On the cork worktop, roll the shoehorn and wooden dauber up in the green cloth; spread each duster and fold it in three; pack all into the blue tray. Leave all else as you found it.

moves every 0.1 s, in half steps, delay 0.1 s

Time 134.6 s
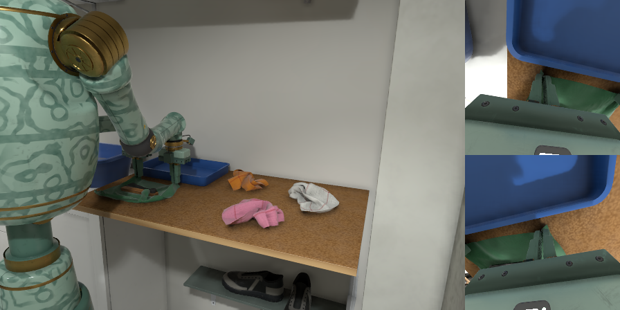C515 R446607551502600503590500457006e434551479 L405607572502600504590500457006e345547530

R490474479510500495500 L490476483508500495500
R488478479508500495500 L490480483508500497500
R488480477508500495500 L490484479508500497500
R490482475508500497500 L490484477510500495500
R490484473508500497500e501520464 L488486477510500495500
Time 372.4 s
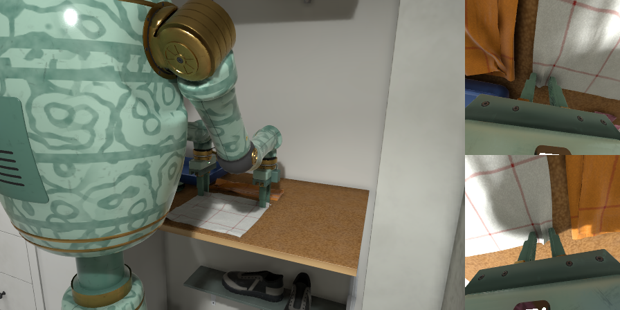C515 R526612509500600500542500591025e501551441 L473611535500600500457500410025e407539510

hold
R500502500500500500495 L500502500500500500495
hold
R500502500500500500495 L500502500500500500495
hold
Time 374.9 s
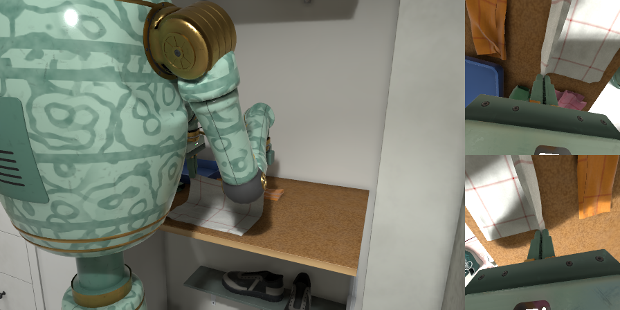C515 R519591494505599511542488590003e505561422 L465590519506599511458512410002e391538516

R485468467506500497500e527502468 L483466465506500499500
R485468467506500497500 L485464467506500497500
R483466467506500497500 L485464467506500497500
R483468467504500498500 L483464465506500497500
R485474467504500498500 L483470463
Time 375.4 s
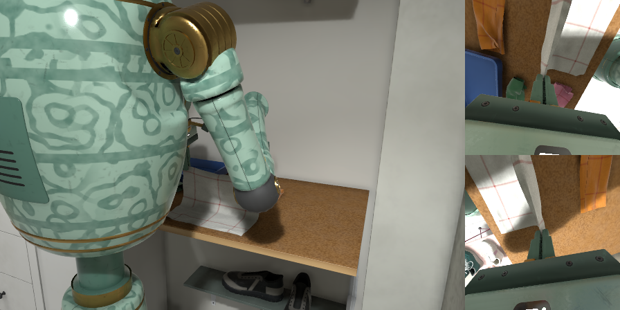C515 R515582485508598517542481589003e511562413 L461580510508598517458519411002e388536518

R485480465 L483476465504500500500
R485490465502500500500 L483490463502500500500
R485502465 L483502463
R483516463498500500500 L481516462498500500500e495518488
R483528461496500502500 L483528461496500502500
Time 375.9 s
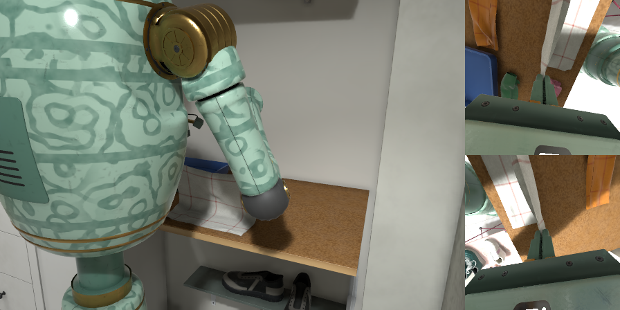C515 R511579476509598519542479588003e515562406 L456577500509598519458521412002e387533520

R483534463496500502500 L483534461496500502500
R483536465496500502500 L483536463496500502500
R485534467496500500500 L483534467496500502500
R485534469494500501500e473508464 L485534469496500502500
R485534471494500503500e473506466 L487534469496500500500
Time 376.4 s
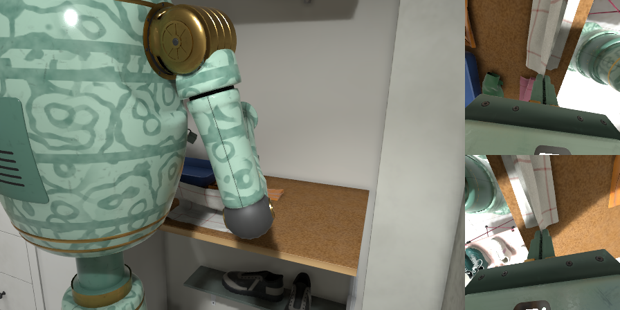C515 R506589466507599515542483589003e506567395 L452586490507599515458517411002e385540515

R485534471494500503500e469508467 L487534469494500501500
R487534471e469508469 L485534471494500503500
R488532475496500500500e472504472 L486530475494500503500
R490526481496500502500 L490526481
R493518485496500502500 L493520485498500502500
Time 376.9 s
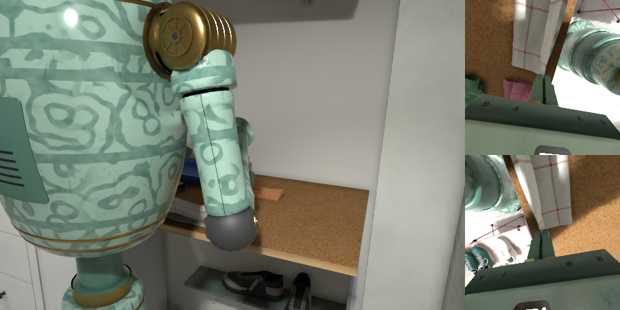C515 R503598459505599511542488590003e499568386 L448595483505599510458511410002e382546511

R497510490
L500502498
R500500500 L500500500
hold
hold
R500502504 L503504506498500500500
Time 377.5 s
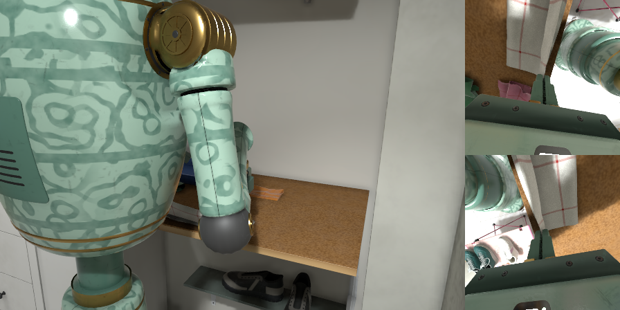C515 R502600458504599509542490590003e496568384 L448597481504599510458511410002e382547509

R505506510498500502500 L505510512496500500500
R507510513494500503500 L507514515494500503500
R505512516494500503500 L508514517494500503500
R508512517494500503500 L510516519
R508512517496500502500 L508516519496500502500
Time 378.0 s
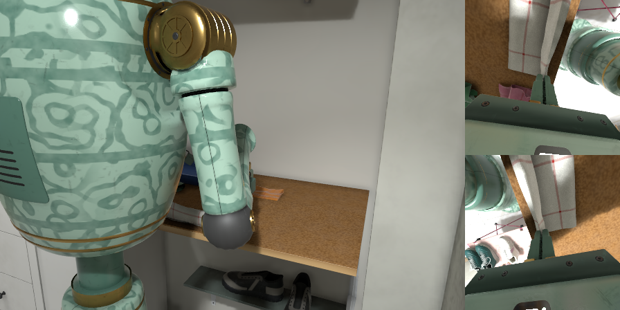C515 R503602461503600506542494590003e497568388 L449601485503600506457506410002e381547509

R507514515496500502500 L510516517494500503500
R507514515496500502500 L510516517
R507514515496500502500 L508518517496500500500
R507514515496500500500 L508518517496500502500
R507514515 L508516517496500502500
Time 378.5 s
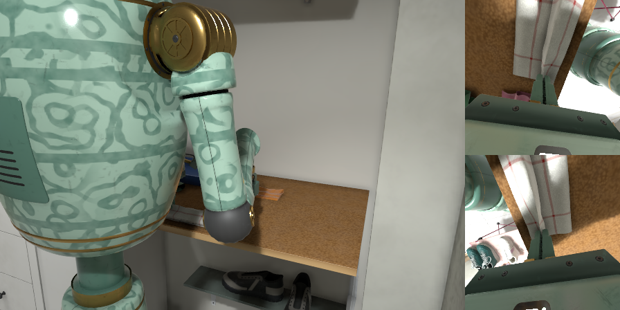C515 R506606465500600502542498591003e497569394 L452606490501600502457502410002e382547509

R505516512498500500500 L507516513
R503514508 L505514508
R503510506 L502510504
R502510504 L500510504
R504512502 L498514502
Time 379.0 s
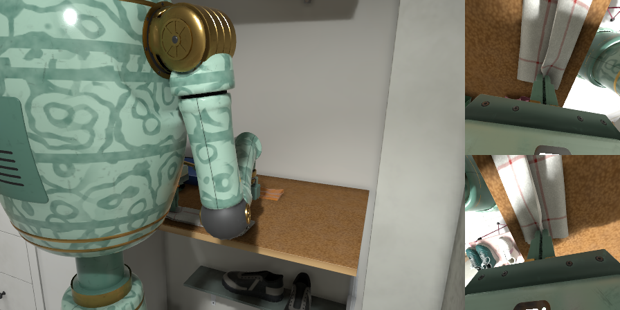C515 R506609468500600500542500591003e496569398 L453609493501600501457501410002e383547508

R504514502 L498514502
L500508500500500500505
R500502500
hold
hold
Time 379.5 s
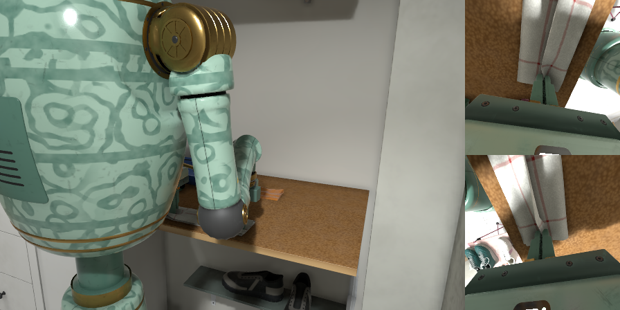C515 R507611468500600500542500591003e494569398 L453611493500600500457501410003e383548508

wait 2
L498498500
L498492500
L500488502
L500486502
L502488502
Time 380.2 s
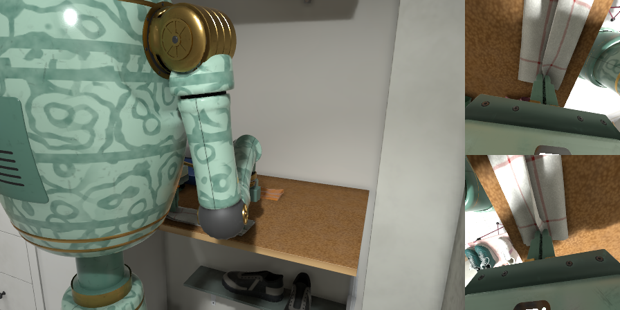C515 R507611468500600500542500591003e494569398 L453609493500600500457501410002e383548508

L502494504502500500500
L505498508510500495500
L505502512515500493500
L502508504508500497500
L497512494496500502500
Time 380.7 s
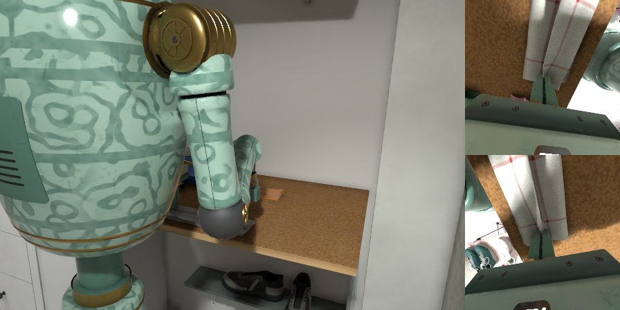C515 R507611468500600500542500591003e494569398 L454608495503600507457508410002e383547509

L497512490490500503500
L497510492490500503500
L495506494494500505500
L497504494496500502500
hold
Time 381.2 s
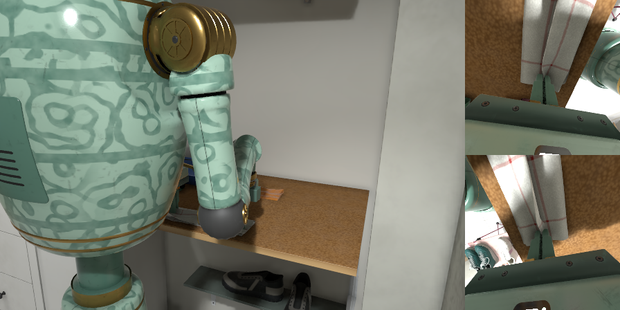C515 R507611468500600500542500591003e494569398 L453610493500600501457501410002e383548508

hold
R502502504500500500534 L498500500496500502500
R505502508 L498496500494500503500
R505502512e509498509 L500494500494500503500
R505502512 L500492500494500503500
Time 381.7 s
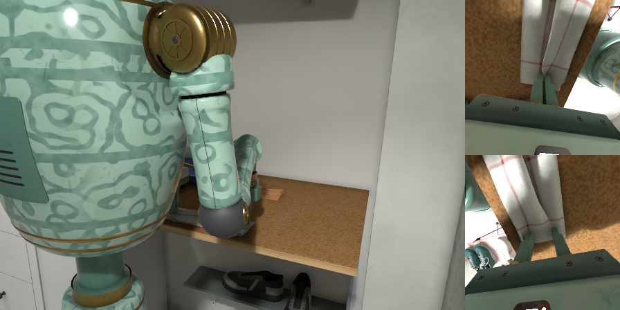C515 R507611469500600500542500591037e495569399 L453610493499600498457498410002e383548508

R507502511 L500490500492500505500
R507502511 L500490500490500505500
R505500510 L500490500490500505500
R502496504 L500488502488500505500
R502488502 L502486504487500507500
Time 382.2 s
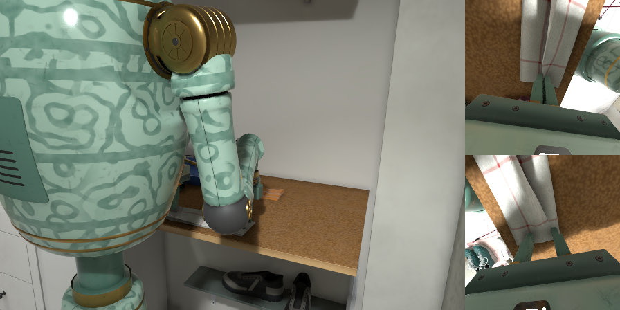C515 R509611472500600500542500591037e496568402 L453608493495599490457489410002e385546510

R500482500 L502486502487500507500
R500480500 L502488502487500507500
R500482500 L500490502488500505500
R500488500 L500494500e502502498
hold
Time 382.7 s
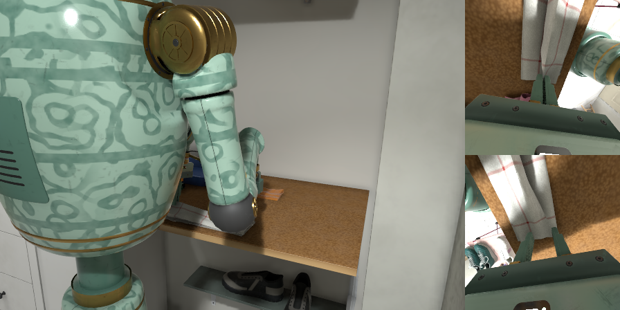C515 R509607472500600500542500591037e499568402 L454604494490597478459476412002e388543512

hold
hold
hold
L500502502508500497500
L500502504515500493500
L500502504523500488500
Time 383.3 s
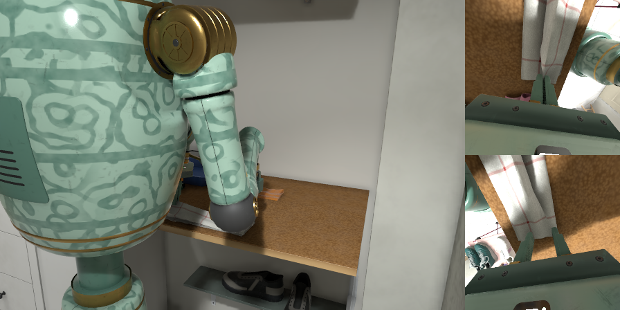C515 R509606472500600500542500591037e499568403 L454605494491598481458478412002e387544511

L503502506529500487500
L503500506531500485500
L503500506533500483500
L503500508535500483500
L503500506535498485500
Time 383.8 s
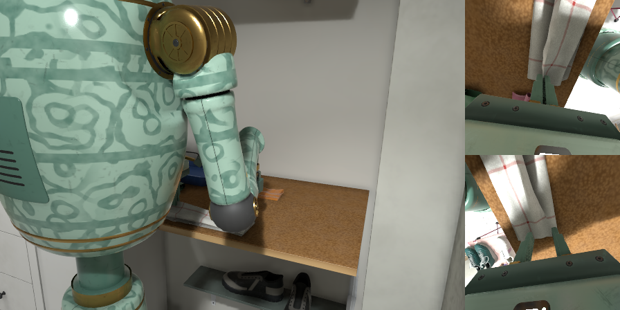C515 R509606472500600500542500591037e499568403 L454605496503600506457507410002e383546510

L503500506531498485500
L502500504527500488500
L500502502523500490500
L502502500517500492500
L500504498510500495500
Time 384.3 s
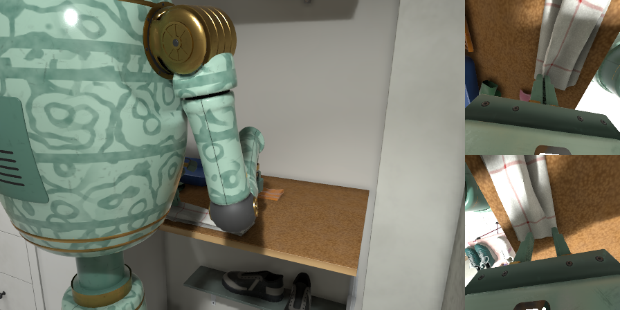C515 R509606472500600500542500591037e499568403 L455605497515593533461536416002e380550506

L498506496
L495510492
L495514490
L497514492
L497510494498500500500
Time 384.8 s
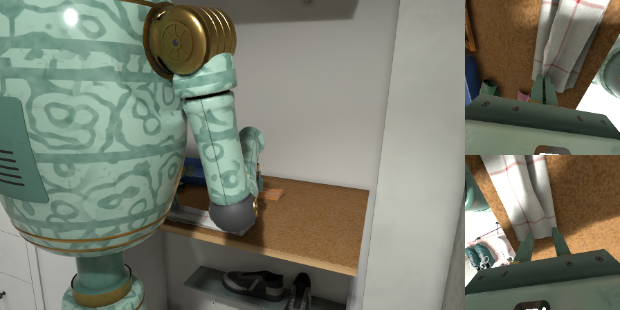C515 R509606472500600500542500591037e499568403 L454608496517591537461541417002e379551505

L497506494492500503500
L498504496485500507500
L498504496477500512500
L498502496473502512500
L497500494475502512500
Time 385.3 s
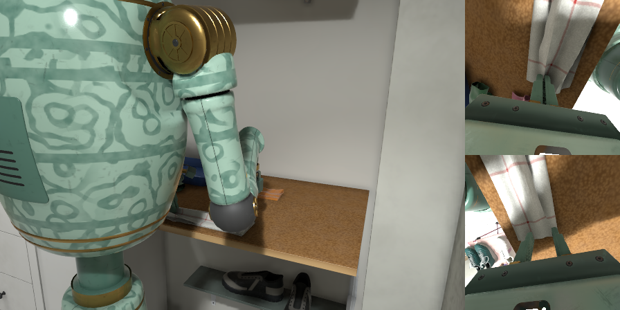C515 R509606472500600500542500591037e499568403 L454610494512595527460530413002e380551505

L497500494479500510500
hold
L500500500
hold
hold
L500502498492500505500
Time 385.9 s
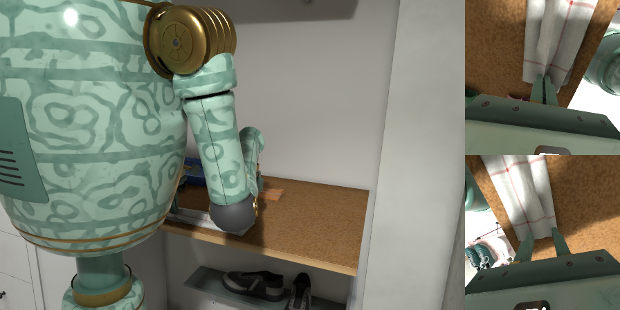C515 R509606472500600500542500591037e499568403 L453610494506599513458514410002e381549507

L500504498485500507500
L500502498483500508500
L498502496485500507500
L498502498490500505500
hold
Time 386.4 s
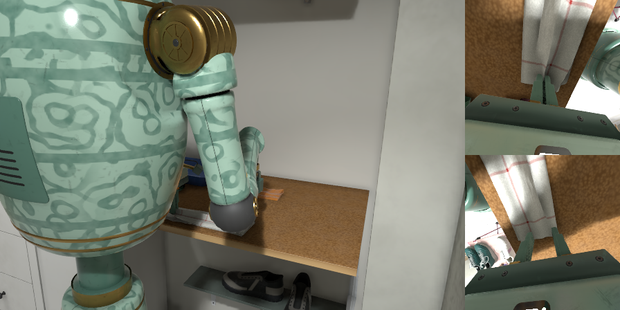C515 R509606472500600500542500591037e499568403 L453611493501600502458502409002e383548508

hold
hold
L502500502500500500534
L503500508
L505500512
L505500512
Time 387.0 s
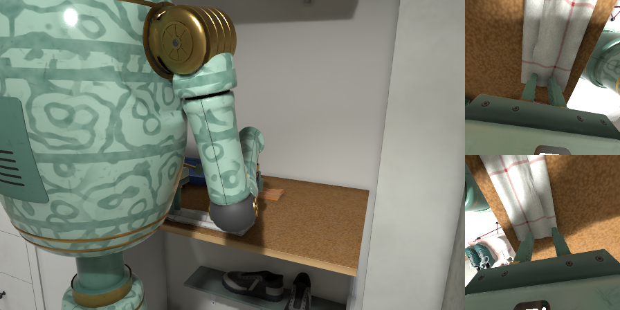C515 R509606472500600500542500591037e499568403 L454611494500600500457500410037e384547508

L505500510
R500498500 L503498506
R500490500 L500486504
R498482500 L500476502
R496474500 L502466500
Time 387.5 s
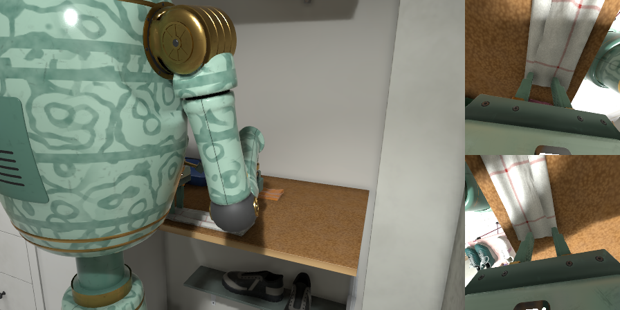C515 R509606472500600500542500591037e500567403 L454610496500600500457500410036e384547509

R496468502502500500500 L504460500502500500500
R496460504506500497500 L508452501506500497500
R493456507510500497500 L512444503510500495500
R491452509512500495500 L514440503512500495500
R491450509512500495500 L516442503512500495500
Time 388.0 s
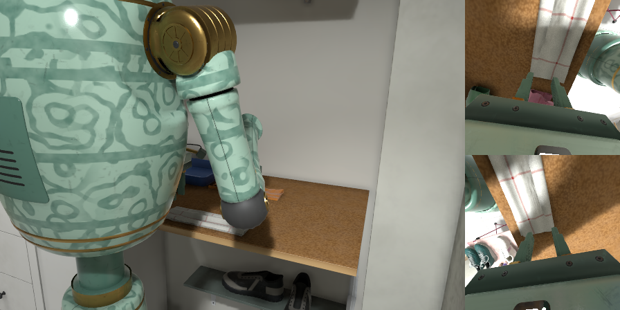C515 R508596473502600505542495590037e505566403 L456598497502600504458505410036e386542513

R493458509510500495500e527492508 L514452501510500495500
R495468506508500497500 L512462501508500495500
R496482504 L506478501506500497500
hold
hold
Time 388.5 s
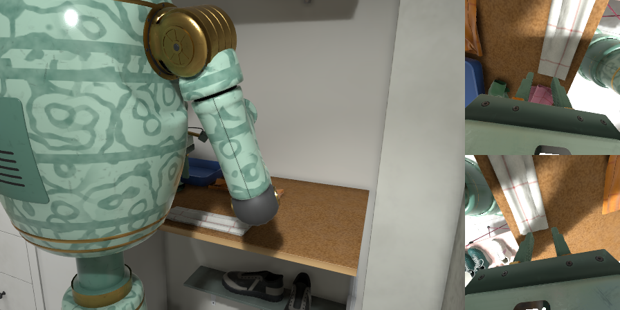C515 R506587475506599513542486590037e510565405 L460586497506599513458514410036e389537517

hold
R500518500496500500512 L500518498494500503512
R498536504490500503500 L502538498488500505500
R497550506487500507500 L504552500487500507500
R497556506485500507500 L504556502485500507500
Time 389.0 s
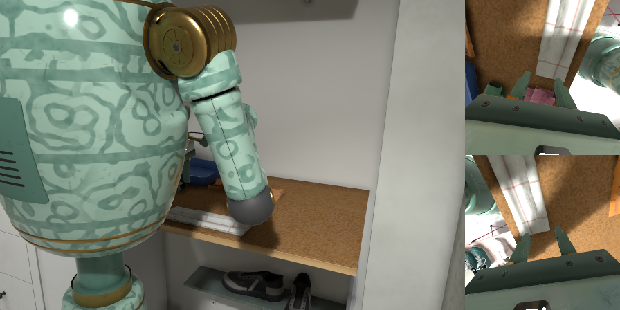C515 R506592476504600508542491590049e508565405 L460592497503600508458508410048e389539516

R497558506485500507500 L502558500485500507500
R499552506486500505500e477502516 L502554500486500505500
R498544504492500505500e481502510 L502544500490500503500
R498534500496500502500 L500532500
R498524498 L500524500498500500500
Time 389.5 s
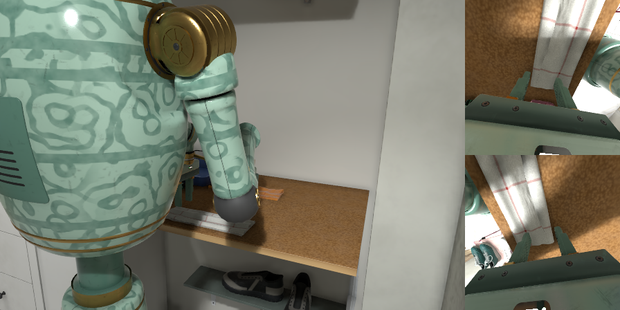C515 R505606478498600496542505590049e501566410 L461606497498600496458495410048e391544511

R500518500 L500518498
R500514502 L500514500
R500514500 L500512500
R500510498 L500510498
R500508498 L500508498
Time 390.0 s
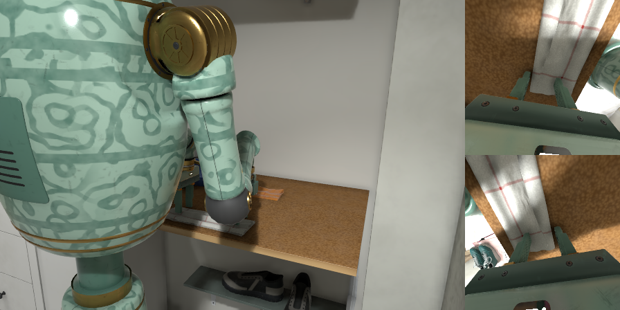C515 R505611477498600495542505590049e497567410 L461610497498600495458494410048e391546509

hold
L500500500
hold
hold
L500500500
R500502500 L500502500
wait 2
R498502498500500500497 L498502496500500500497
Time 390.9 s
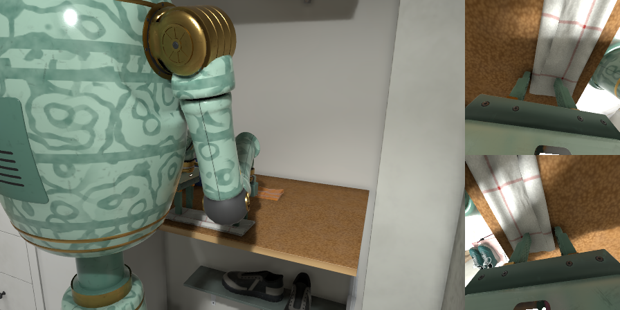C515 R505612477498600496542505590048e496567410 L461611497498600495458495410049e391546509

R497502494 L497502494
R495502492500500500497 L495502492500500500497
R495502492 L495502490
R495502492500500500497 L495502490500500500497
R495502490 L495502490
